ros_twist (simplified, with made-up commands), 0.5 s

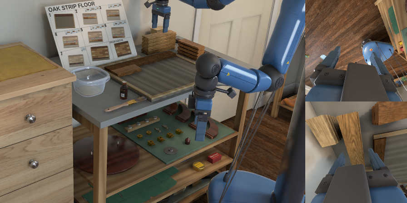R 561 -553 931, 0 0 -100, -71 70 0, 74. L 381 457 918, 0 0 -100, 0 -100 0, 94. Base. Camera 500 1690 1626, 3 -89 -45, -100 -7 7

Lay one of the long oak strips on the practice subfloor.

right_twist: {linear: {x: 0.006, y: -0.004, z: -0.077}, angular: {x: 0.00, y: 0.00, z: 0.00}}
right_gripper: {position: 0.065}
left_twist: {linear: {x: 0.000, y: 0.000, z: 0.000}, angular: {x: 0.00, y: 0.00, z: 0.00}}
left_gripper: {position: 0.094}
cmd_vel: {linear: {x: 0.000, y: 0.000}, angular: {z: 0.000}}
